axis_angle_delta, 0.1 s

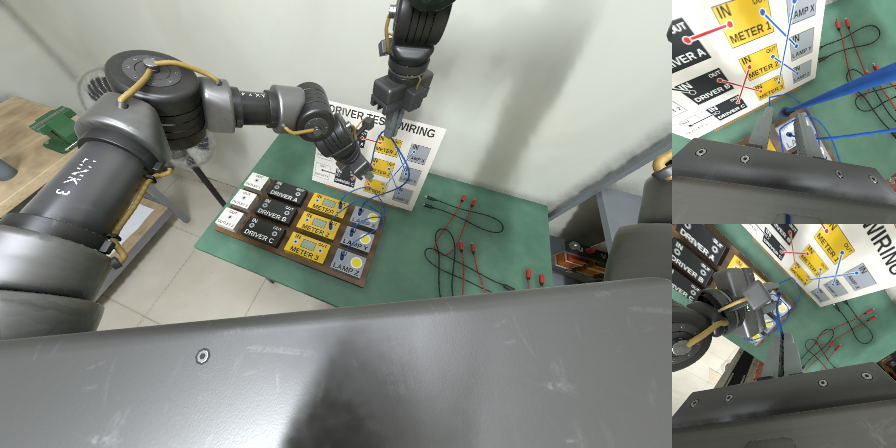R 543 -172 385, 0 0 -100, 47 -88 0, 3. L 575 -139 218, 22 -50 -84, -92 -40 0, 30. Base. Camera 118 -6 733, 48 -5 -87, -9 -100 0

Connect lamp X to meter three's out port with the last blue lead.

right position: 0.0 0.0 0.0; gripper: 0.0
left position: 0.3 -0.6 0.0; rotation: -0.06 -0.98 -0.18 0.1
base: 0.0 0.0 0.0
